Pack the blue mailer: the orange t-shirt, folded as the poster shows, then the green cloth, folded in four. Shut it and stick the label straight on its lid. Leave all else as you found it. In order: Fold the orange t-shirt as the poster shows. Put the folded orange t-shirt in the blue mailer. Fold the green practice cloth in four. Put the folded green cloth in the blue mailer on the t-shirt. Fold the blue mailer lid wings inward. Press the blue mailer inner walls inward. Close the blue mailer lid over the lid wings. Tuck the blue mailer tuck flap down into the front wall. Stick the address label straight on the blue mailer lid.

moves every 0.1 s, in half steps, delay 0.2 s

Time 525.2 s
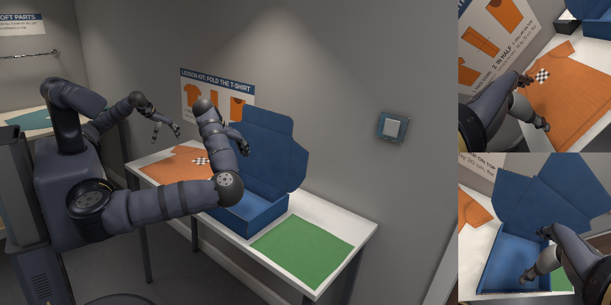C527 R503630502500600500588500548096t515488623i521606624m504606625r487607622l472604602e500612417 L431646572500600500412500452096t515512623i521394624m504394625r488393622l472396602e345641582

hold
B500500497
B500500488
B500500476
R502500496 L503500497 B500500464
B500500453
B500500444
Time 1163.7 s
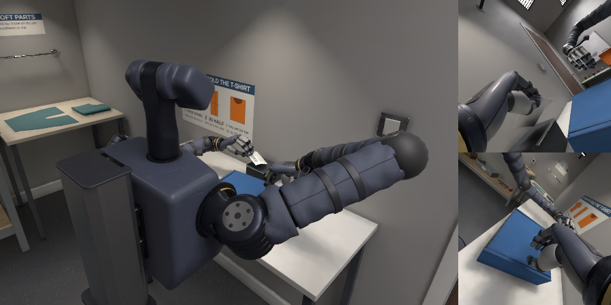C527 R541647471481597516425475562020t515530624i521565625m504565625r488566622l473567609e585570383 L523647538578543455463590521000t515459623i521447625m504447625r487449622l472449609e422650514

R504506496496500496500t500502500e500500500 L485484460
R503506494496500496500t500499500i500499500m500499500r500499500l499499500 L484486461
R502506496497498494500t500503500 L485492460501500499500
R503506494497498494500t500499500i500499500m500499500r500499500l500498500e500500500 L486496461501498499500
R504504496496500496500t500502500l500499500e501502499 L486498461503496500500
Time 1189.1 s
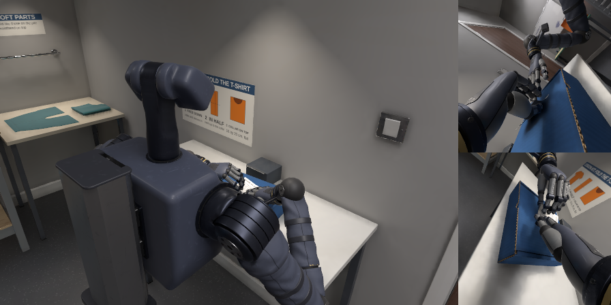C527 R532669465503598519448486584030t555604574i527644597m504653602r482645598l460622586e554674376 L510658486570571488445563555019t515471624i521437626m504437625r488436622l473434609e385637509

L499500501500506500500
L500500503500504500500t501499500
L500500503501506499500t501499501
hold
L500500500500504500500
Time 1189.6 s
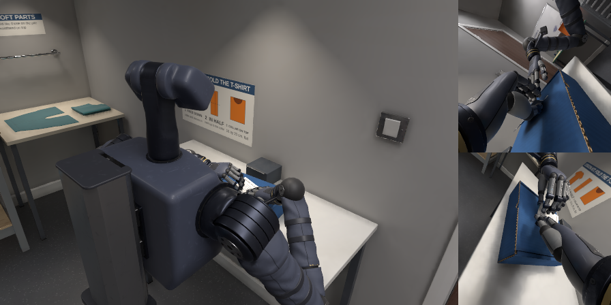C527 R532669465503598519448486584030t555604574i527644597m504653602r482645598l460622586e554674376 L510658486570570485449563558019t515470624i521437626m504437625r488436622l473434609e387638509

hold
hold
Lt500501500
hold
R500502500 Lt499501500
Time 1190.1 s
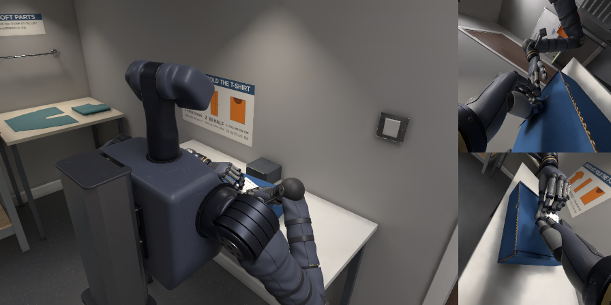C527 R532669465503598519448486584030t555604574i527644597m504653602r482645598l460622586e554674376 L510658486569570484450563559018t516470625i521437626m504437625r488436622l473434609e387639509

R500506500
R501512501
R503516500
R503516500
R501514501
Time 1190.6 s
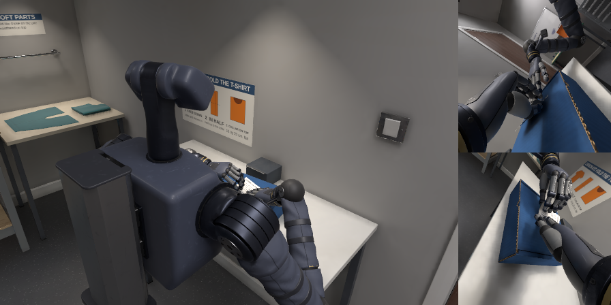C527 R533671465503598519448486584030t555604574i527644597m504653602r482645598l460622586e553675375 L510658486569570484450563559019t515470625i521437626m504437625r488436622l473434609e387639509

R501514501
R501512501m500500499
R501508499
R501506499i500499501m500498502
R501506501m500498502
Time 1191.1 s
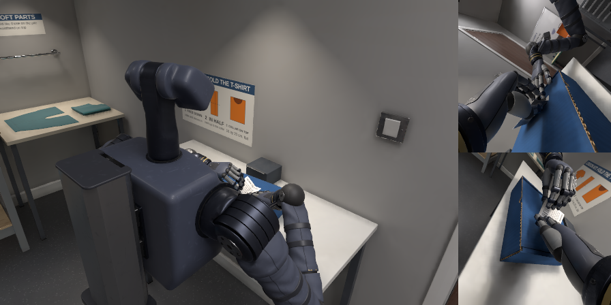C527 R533674465503598520448485584031t555604574i527645595m504655599r482645598l460622586e552676373 L510658486569570484450563559019t515471625i521437626m504437625r488436622l473434609e387639509

Ri500498502 Lt501499499
R501506499i500498503
hold
R500506500i500497504m500498503
R500506500m500497504
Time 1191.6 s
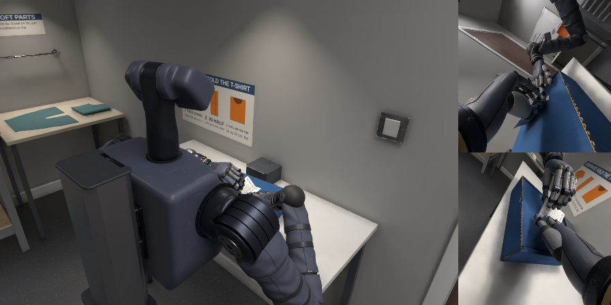C527 R533674465502598520448484584032t555604574i527645595m504656598r482645598l460622586e552676372 L510658486569570484450563559019t515470624i521437626m504437625r488436622l473434609e387639509

R500508500i500496504
Ri500496504m501496505 Lt501499500
Rm501496506
Ri500496505m501495506 Lt501499501
Ri500496505m501494507 Lt500500501
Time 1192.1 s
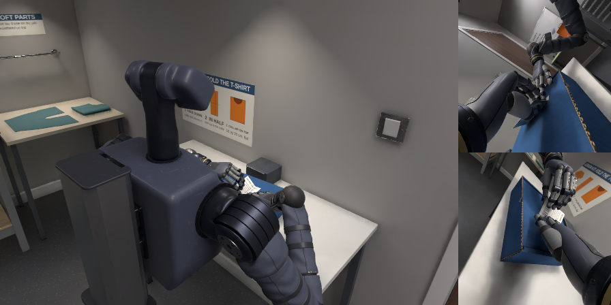C527 R533674465502598521448483584031t555604574i527645595m504656599r482645598l460622586e551676372 L510658486569570484450563559018t515470624i521437626m504437625r488436622l473434609e387639509

Rm501496505
Ri500496505m501495506
Rm500494507
R501512499
R501516499i500495505
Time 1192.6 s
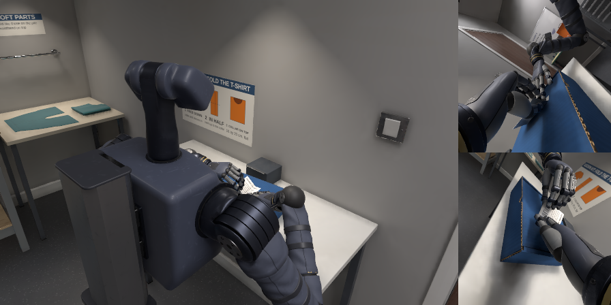C527 R533674465502598521448483584031t555604574i527644596m504655601r482645598l460622586e551676372 L509658486569570484450563559019t516470625i521437626m504437625r488436622l473434609e387639509

R501516499m501494506
R501516499
R503518500i501495505m501493507
hold
R501518499i501494506m501492509
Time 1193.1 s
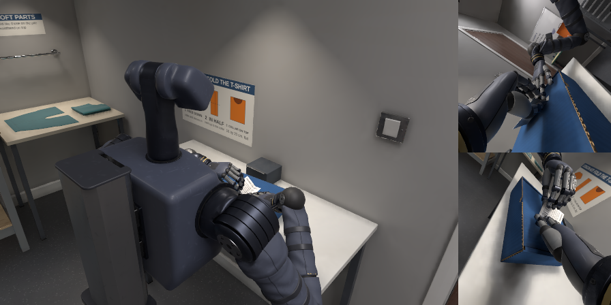C527 R533675465501597523449481584031t555604574i526645595m504655599r482645598l460622586e551676371 L509658486569570484450563559019t516470625i521437626m504437625r488436622l473434609e387639509

R501518499
hold
R501518499i501494507m501491510
Rm501490511
R503520497
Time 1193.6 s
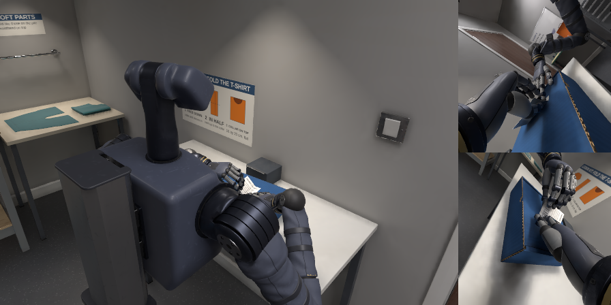C527 R533675466501597523449480584031t555604574i526645594m504656599r482645598l460622586e550676370 L509658486569570484450563559019t516470625i521437626m504437625r488436622l473434609e387639509

Ri501493508m502489512
Rm502488512
Rm502487513
R501520499i501492509
Ri501491510
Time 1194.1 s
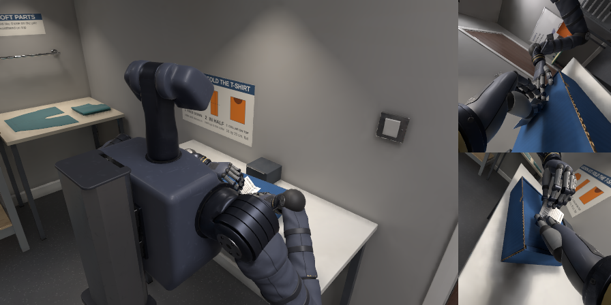C527 R533675466501597524449480583031t555604574i527645594m504655599r482645597l460622586e550677370 L509658486569570484450563559019t516470625i521437626m504437625r488436622l473434609e387639509

Rm502487513
Ri501491510
Ri501490510m502487514
Ri501490510
Ri501490510m502486514
Ri502490510
L500500503
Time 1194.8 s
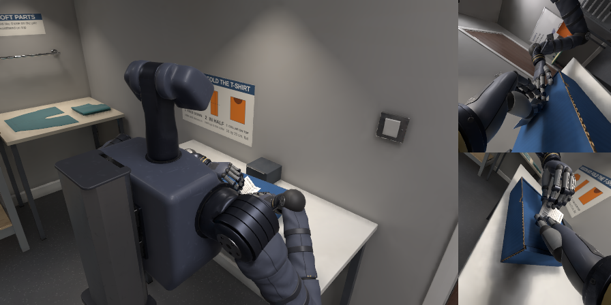C527 R533675466501597525449479583031t555604574i526644596m504655601r482645597l460622586e550677370 L509658486569570484450563559019t516470625i521437626m504437625r488436622l473434609e387639509

Rm502486514 L498500504
R503520497i501490510
Rm502485514 L498502504
Rm502486514
Ri501490510 L498500504
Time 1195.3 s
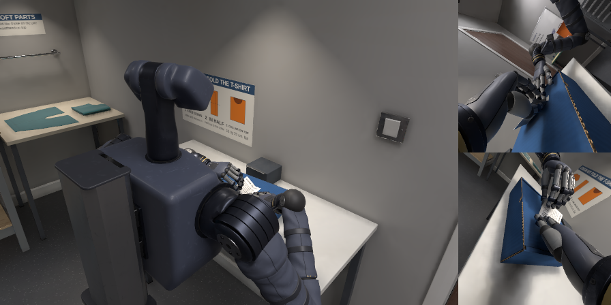C527 R533675466501597525449479583030t555604574i527644596m504654601r482645597l460622586e550677370 L509658486569570484450563559019t516470625i521437626m504437625r488436622l473434609e386638509

Rm502486513 L498500504
Rm502487513 L498500504
hold
R504520496m502486513 L498502504
Ri501491510
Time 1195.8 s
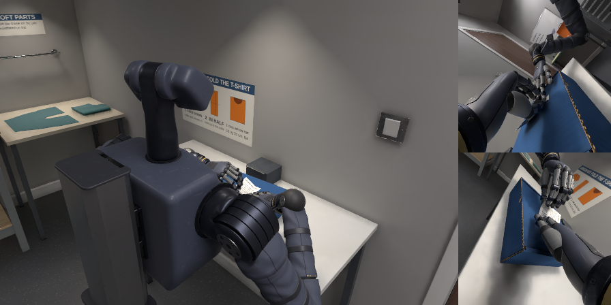C527 R533675466501597525449479583030t555604574i527643597m504654602r482645597l460622586e550677370 L508658487569570484450563559019t516470625i521437626m504437625r488436622l473434609e386638509

hold
hold
Ri501489511m501486512
hold
R503520497
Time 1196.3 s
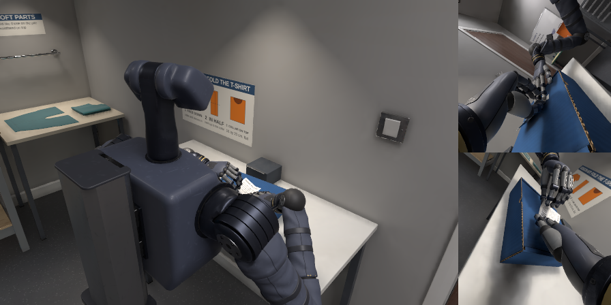C527 R533675466501597524449479583029t555604574i527643598m505653602r482645597l460622586e550677370 L508658487569570484450563559019t516470625i521437626m504437625r488436622l473434609e385638509

Ri500489511m501485513 L504502502
Rm501487512
Ri500489510
R504520496
Ri501490509
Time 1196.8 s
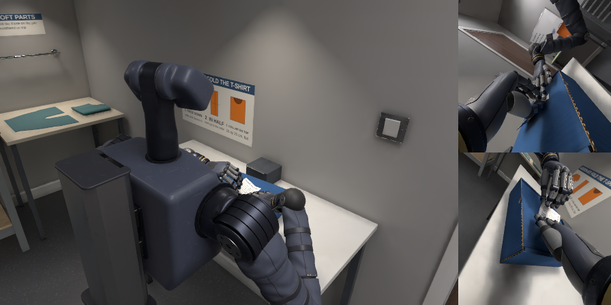C527 R532675466500597524449479583028t555604574i527643598m504652603r482645597l460622586e550677370 L508658487569570484450563559018t516470625i521437626m504437625r488436622l473434609e386638509

Ri501493506 L498500504
Rm502488512 L494500505
Ri501493506 L491502508
L488500511
L487500512e488498492
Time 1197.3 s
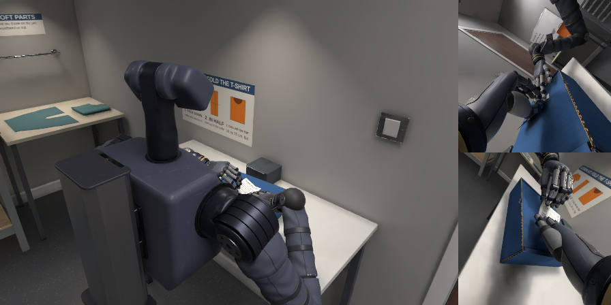C527 R533675466501597524449480583029t555604574i527643597m504653602r482645597l460622586e550676370 L507658488569570484450563559018t516470625i521437626m504437625r488436622l473434609e384637508

Ri501492508 L485502513
L485500516m500499500
Ri500492508 L485498519
L483498520t499501500i500499500m500499500r500499500l500499500
Rm501487512 L485496522
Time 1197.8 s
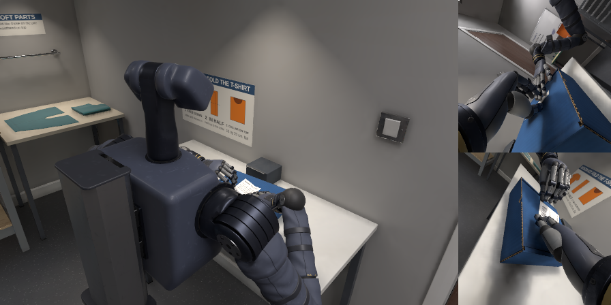C527 R533675466501597524449480584029t555604574i527643597m505653602r482645597l460622586e550677370 L502658492569570484450563559019t516470625i521437626m504436625r488436622l473434609e380635506

L486494523t500502500i500498500m500499500r500498500l500498500
L485496522
Rm501488512 L485498522m500499500
Ri500493508 L486500523m500499500
L486502523t500501500i500499500m500499500r500499500l500499500
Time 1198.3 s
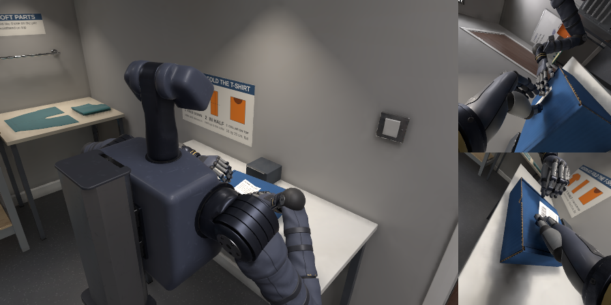C527 R533675466501597524449480583029t555604574i527642597m504653602r482645597l460622586e550677370 L497656497569570484450563559022t515472625i521435626m504435625r488434622l473432609e377632505

Ri500493507 L486502523
Ri501494507 L488504522i500499500m500499500
L489506521
L489506521t500501500m500499500r500499500l500499500
Ri500491509m502488512 L491506519
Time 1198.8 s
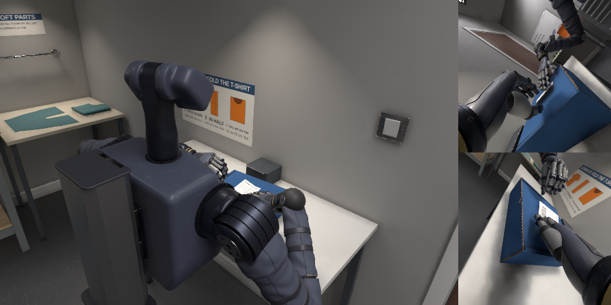C527 R533675466501597524449480583030t555604574i527643597m504653602r482645597l460622586e551677370 L493657503569570484450563559024t515472625i521434626m504434625r488433622l473431609e375630505

Ri500494506m502488511 L494506517i500499500
Ri500490509 L494506514
Ri500493507 L495504510
Ri501494505
L501502501
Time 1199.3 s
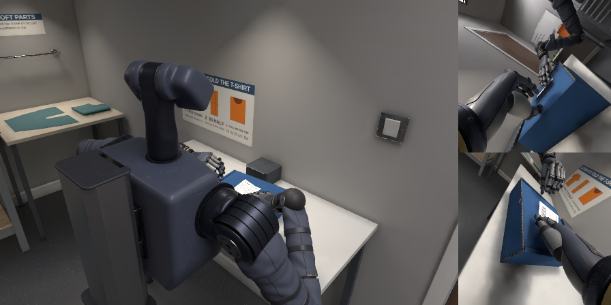C527 R533675466501597524449480583029t555604574i527643598m504653602r482645597l460622586e550677370 L491658508569570484450563559026t515473625i521433626m504433625r488432622l473431609e375629505

hold
Ri500493507
L504504502
L507510505
L508514506
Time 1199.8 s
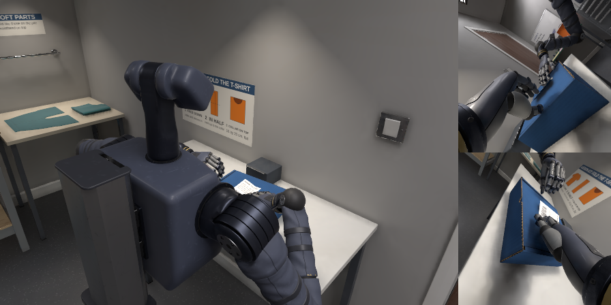C527 R533675466501597524449480584029t555604574i527643597m505653602r482645597l460622586e551677370 L490658508569570484450563559026t515473625i521433626m504433625r488432622l473431609e375629505

Rm501488512 L511516506
Ri500493508 L512518508t500504500
L512516508t500507501
L508514506t500510502
Ri501494507m502488512 L507514505t500513503
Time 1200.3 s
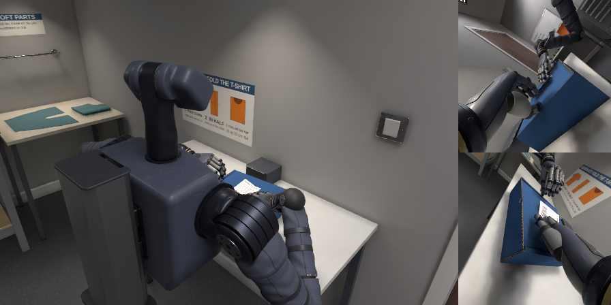C527 R533675466501597524449480584030t555604574i526643597m504654602r482645597l460622586e551676370 L492661509569570484450563559018t515466623i521433626m504433625r488432622l473431609e377633505

L506516503t500515503
L506518503t500517503
Lt500519503
Ri501493507 L506518503t500520503
L506520503t500522504
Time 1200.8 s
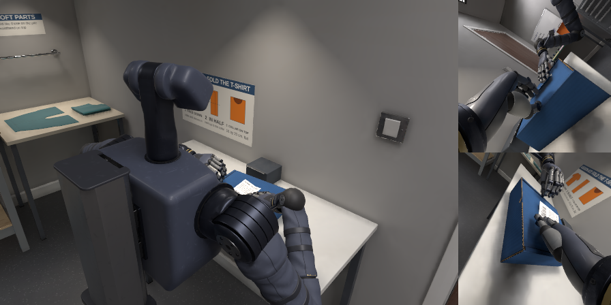C527 R533675465501597524449480584030t555604574i526644597m504654602r482645597l460622586e550676370 L493661509569570484450563559017t515465622i521433626m504433625r488432622l473431609e377633505

Lt501524504
Ri502495505 Lt501526504
Ri502494506m503488512 Lt501528504
Ri502494506 Lt502529503
Rm503487512 Lt502531503
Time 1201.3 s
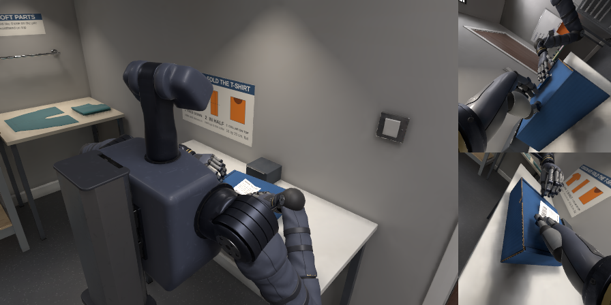C527 R533675465501597524449480584030t555604574i526644597m504654602r482645597l460622586e550676371 L493661509570570484450563559018t514465622i521433626m504433625r488432622l473431609e377633505

R503520500 Lt503532503
Lt503533502
Lt503534502
Lt503535502
Lt503536502
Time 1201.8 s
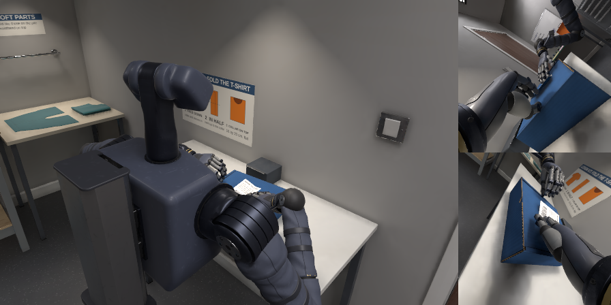C527 R533675465501597524449480584030t555604574i527644597m504654602r482645597l460622586e550677371 L493661509570570484450563559020t514467623i521433626m504433625r488432622l473431609e377633505

R501520501m503487513 Lt503537501
R498520504 L504522507t504538501
R495518507 L505522509t504538500
R491518508 Lt504538500
R488518511 L502524509t504537500
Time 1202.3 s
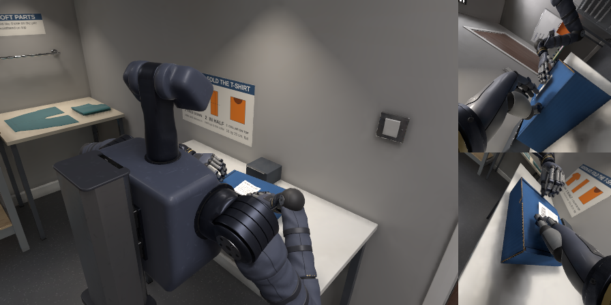C527 R532675466501597524450480584029t555604574i527643597m504653602r482645597l460622586e550677371 L493660509570570484450563559023t515470624i521433626m504433625r488432622l473431609e377633505

R487518512i502496504 L502524509
R487518512m504489510 Lt504535500
R487518512i502497503m505490509 L501524510t504534500
R488518511 L501522510
R488518511m506492508 Lt503533500
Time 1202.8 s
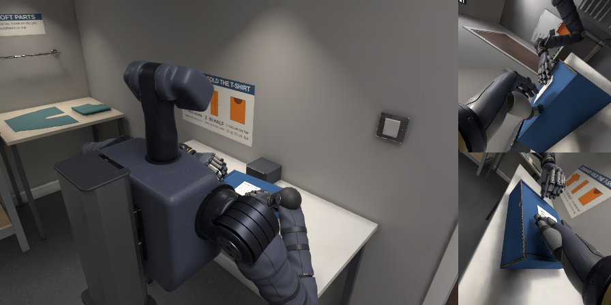C527 R530674467501597524450479584027t555604574i527641599m503651605r482645597l460622586e549677373 L493659508570570484450563560025t516473624i521433626m504433625r488432622l473431609e377633505

R487518512i502498502m506492507 Lt503532500
R485516513m506493507 Lt503531500
R485516513i501498502 L501522510
R487518512i501499501m506493507 Lt502530500
R487516512m506493507
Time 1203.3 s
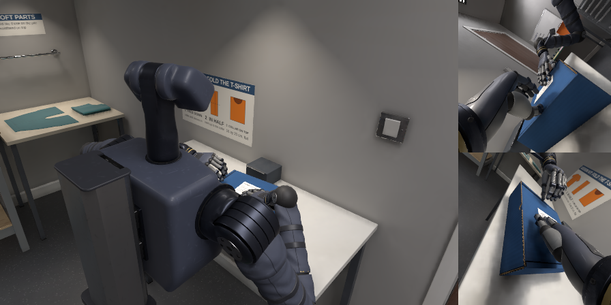C527 R527674469501597524450480584028t555604574i527641599m503651604r482645597l460622586e548678376 L493659508570570484450563559025t516473624i521433626m504433625r488432622l473431609e378633505

R488516511m506493507 Lt502530500
R488516511m506493506 Lt502529500
R487516509i500499501m505493506 Lt501529500
R485516511m505494506
R487516512
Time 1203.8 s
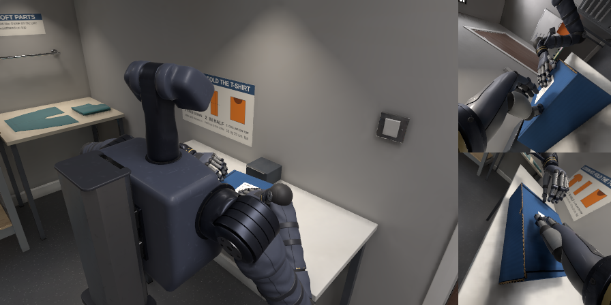C527 R524674471501597523450481584028t555604574i527642598m505652603r482645597l460622586e546678379 L494659509570570484450563559025t516473624i521433626m504433625r488432622l473431609e378633505

R492516510
R495514507m502493508 Lt501528501
hold
Ri501498503m501492508 L498520510t500527502
Rm501492508
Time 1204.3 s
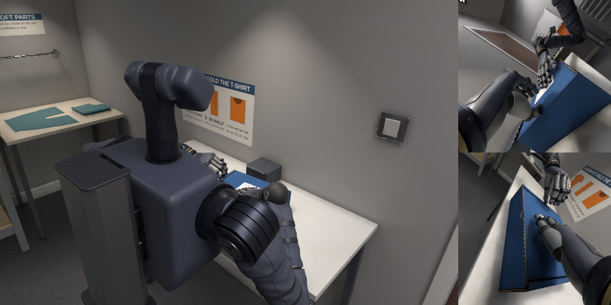C527 R522674472501597523449481584030t555604574i527643597m507654602r482645597l460622586e545678380 L494659509570570484450563559025t516473623i521433626m504433625r488432622l473431609e378633505

Lt500526502
Rm501492508
R501516507i501499502m500492508
R504516510
R506516513i501499501
R509516516m499493508 L501522510
R510516518
